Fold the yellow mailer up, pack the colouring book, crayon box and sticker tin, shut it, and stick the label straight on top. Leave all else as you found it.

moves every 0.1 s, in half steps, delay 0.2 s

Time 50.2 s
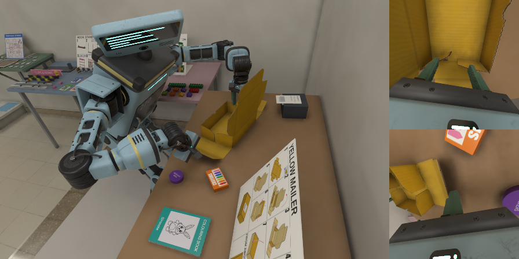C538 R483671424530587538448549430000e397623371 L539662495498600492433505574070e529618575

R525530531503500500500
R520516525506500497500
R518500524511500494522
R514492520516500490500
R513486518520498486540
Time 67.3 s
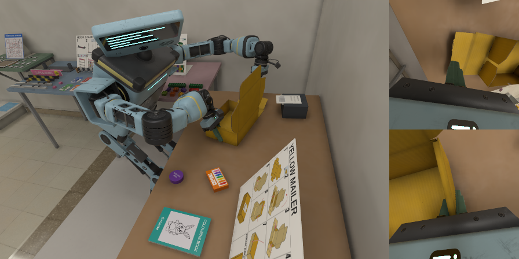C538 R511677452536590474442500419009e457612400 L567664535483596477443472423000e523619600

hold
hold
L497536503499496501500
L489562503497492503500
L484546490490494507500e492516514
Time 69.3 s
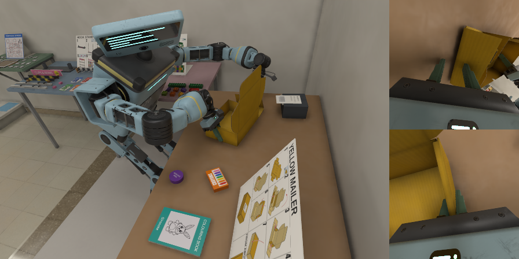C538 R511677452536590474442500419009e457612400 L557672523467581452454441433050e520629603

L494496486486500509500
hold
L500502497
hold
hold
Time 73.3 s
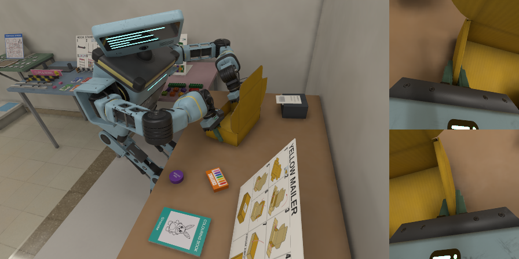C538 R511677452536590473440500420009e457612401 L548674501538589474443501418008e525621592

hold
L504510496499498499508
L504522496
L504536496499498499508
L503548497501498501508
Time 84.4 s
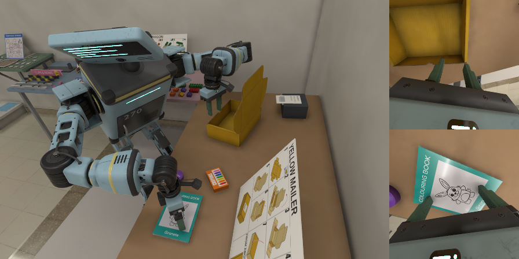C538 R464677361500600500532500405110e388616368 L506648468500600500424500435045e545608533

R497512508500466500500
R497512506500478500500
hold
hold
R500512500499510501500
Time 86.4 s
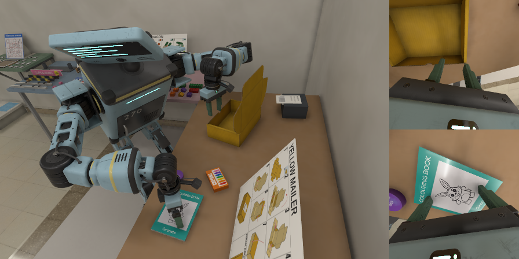C538 R463676362499600500517500401094e387615367 L505649464500600500426500433045e545607527

R463480395500556500465 L450512374500476500500e466492364
R460492390500560500500 L450510374500476500500
R463492395499556499500 L450510374499474501500
R476498434499534499500 L450512374499474501500
R491500477500512500500 L450512374499476499500
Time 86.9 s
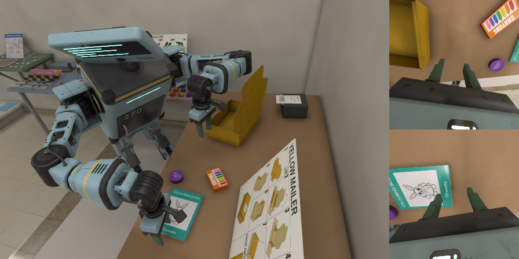C538 R455670338500600501473501404053e384613367 L493651433500600501441501419045e539605497

L452520376499476499500e422500403
L456532383497476500500
L466568412497482500500
L479596448497490500500
L493570476
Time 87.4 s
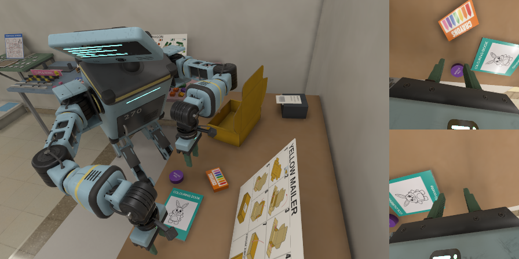C538 R452669332500600501463501407045e384613367 L480657400500600501461501408045e519607469

L499526493
hold
L501500501500500500500
hold
R500504500 L500506500
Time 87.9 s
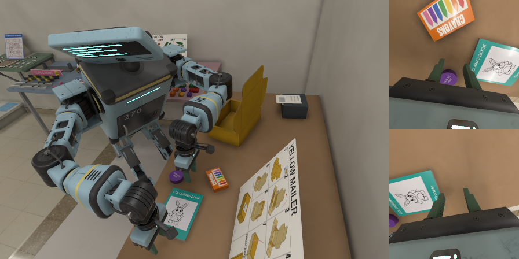C538 R452669332500600501463501407045e384613367 L478669395500600500464500407045e513614464

R504526499 L500528497
R506550497 L501548493
R506548503 L500546492e492518494
R504530507 L496528490
R504512513 L496514490
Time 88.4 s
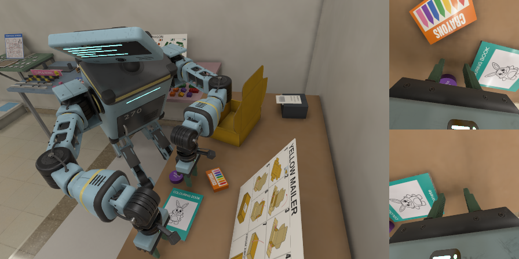C538 R453677332500600501463501407045e385616367 L479676394500600500464500407045e513618463

R503508514 L496508487
R504504513 L494502486
R504502513 L494500486
R504500510
L496500493
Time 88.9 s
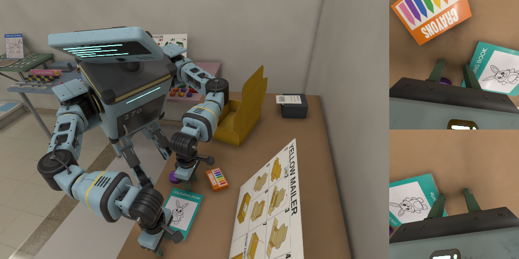C538 R454679335500600500463500407044e385618367 L478679391500600500464501407044e509619461

hold
R507500510501498499500
hold
L497500494
R506498508 L497498494
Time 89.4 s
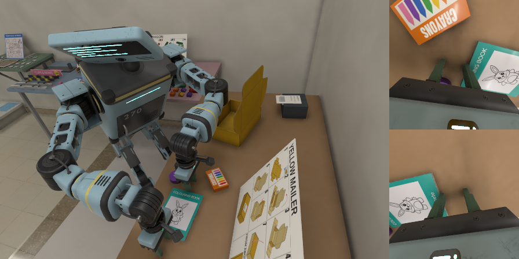C538 R454679335499600499463499407044e385618367 L478679391501600501464501407043e509619461

R506488508 L496490493
R506472508e501480499 L496472493
R506440511 L494438497
R506412523 L497412506
R499410549503506500500 L506410528496508501500e530450521
R492428579504514499500 L513426552497516503500e547456535
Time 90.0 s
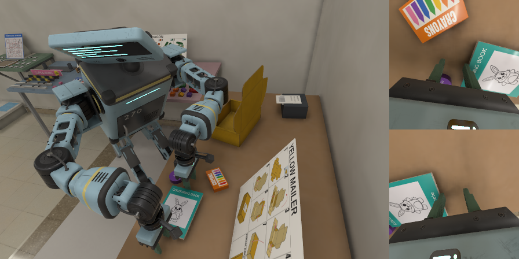C538 R454673335499600499463499407044e384614367 L477673391501600501464501407043e509616461

R487450603504518499500 L517448571499520501500
R486470616504520499500e465484496 L517468582499522501500
R486476622504522499500e470482499 L517476585497522503500
R486480624504522499500e483484500 L517480585497522503500
R489480624504520499500e489488500 L516480583499522501500
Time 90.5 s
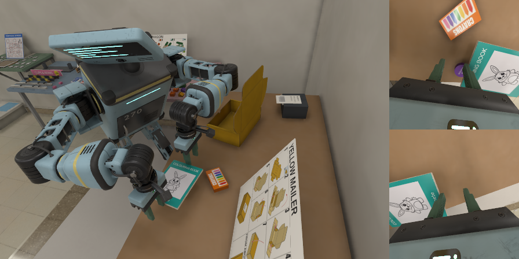C538 R451657355499600498451498413044e376606366 L481656407501600501451501413043e522607471

R487482626504520499500e500488500 L514482585499524501500
R487480626504522499500e506484503 L513480583497524503500
R489480627504522499500e518480504 L513478583497522503500
R490480626504520499500e530476507 L511480582499522501500
R492482619506520497500 L510482575499522501500
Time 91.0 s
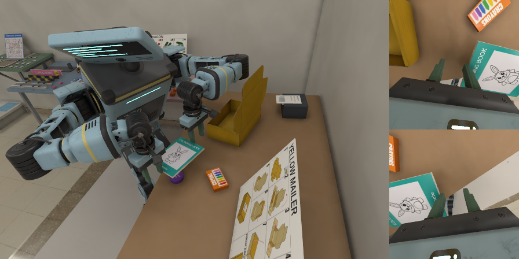C538 R445651389499600498432498427044e374601366 L487651434501600501432501426043e537605493

R496488578506512497500 L504488544
L499494513
R506498508504500499500
hold
L494498497497502503500
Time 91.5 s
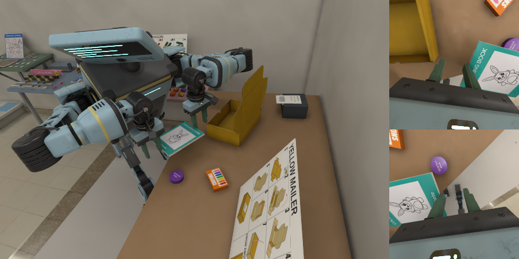C538 R443648408499600499424498435044e379598368 L489648447501600501424501435043e540605502

hold
hold
hold
B500500501
B500501503
B499501505
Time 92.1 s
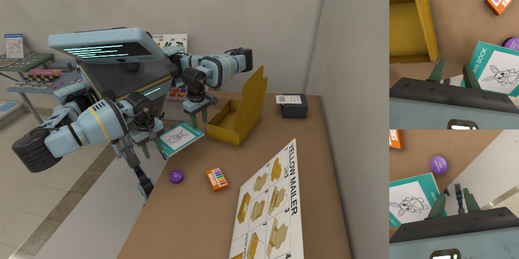C538 R443648408499600499424498435044e379598368 L489648447501600501424501435043e541605502

B499502506
B499502508
B499502509
B499502511
B499503512
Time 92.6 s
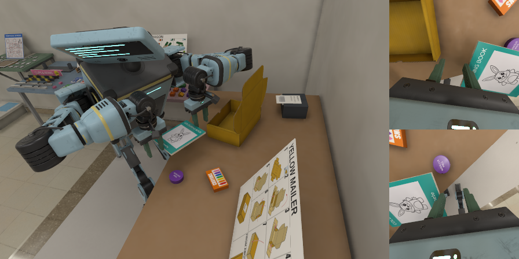C538 R445648409499600499425498434043e382598368 L491648450501600501425501434043e541605506

B499504514
B499504515
B498503516
B498503516
B498504517
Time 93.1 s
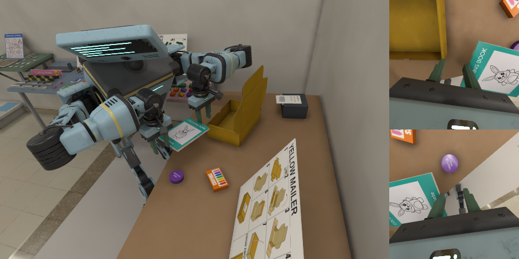C538 R451648413499600499428498430044e390598369 L494648456501600501428501430043e542605514

B499505517
B499504517
B498504517
B498504517
L494498494 B498504516
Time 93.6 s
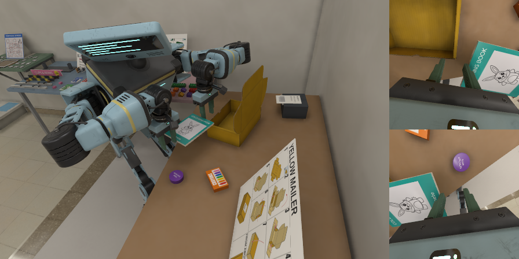C538 R458648419499600499433498426044e400598370 L498648464501600501433501426043e542605525

B499504516
B499504515
B499503514
B498503513
B499503512
